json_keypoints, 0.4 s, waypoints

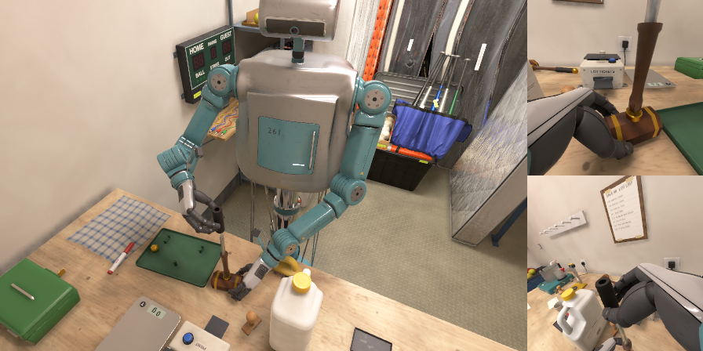R 442 -115 1237, 0 84 -55, 100 0 0, 20, tips 15 30 124, 21 65 125, 5 66 125. L 441 -83 933, 2 -67 -74, -100 -3 0, 50, tips 15 -13 125, 21 -78 125, 5 -78 126. Base. Camera 910 142 1829, -74 -20 -64, -27 96 1
{"right": {"points": [442.3, -215.6, 1302.8, 421.7, -115.4, 1236.9, 461.8, -115.3, 1236.9], "thumb": [15.2, 30.2, 123.7], "index": [21.3, 64.9, 125.1], "middle": [4.5, 65.8, 125.0]}, "left": {"points": [438.8, -2.2, 1021.7, 406.1, -83.9, 932.8, 476.6, -81.7, 932.8], "thumb": [15.0, -12.6, 124.5], "index": [20.9, -78.0, 125.2], "middle": [4.5, -78.2, 125.6]}, "base": [0.0, 0.0, 0.000]}

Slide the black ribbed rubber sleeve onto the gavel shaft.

{"right": {"points": [438.7, -215.0, 1295.9, 427.5, -115.0, 1229.3, 452.7, -114.9, 1230.0], "thumb": [16.0, 42.8, 120.4], "index": [20.2, 57.4, 122.4], "middle": [4.7, 60.4, 123.0]}, "left": {"points": [438.8, -1.5, 1019.9, 413.4, -82.7, 930.8, 469.2, -80.9, 930.7], "thumb": [13.5, -28.3, 122.7], "index": [21.4, -68.8, 123.7], "middle": [4.4, -73.0, 124.6]}, "base": [-0.2, 0.0, 0.000]}
